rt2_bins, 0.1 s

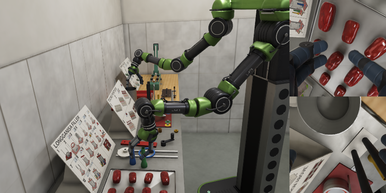R 563 -659 991, 0 0 -100, -93 -36 0, 120, tips 0 -69 145, 12 68 147, -12 67 147. L 726 220 937, 48 0 -88, -88 0 -48, 29, tips 0 24 146, 12 -22 147, -12 -22 147. Base. Camera 871 1117 1567, -20 -91 -36, -97 23 -5

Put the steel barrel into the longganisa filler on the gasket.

0 128 126 128 128 128 126 14 128 129 128 128 127 128 128 128 128 128 128 128 128 128 128 196 128 128 128 128 128 128 128 128 128 128 128 128
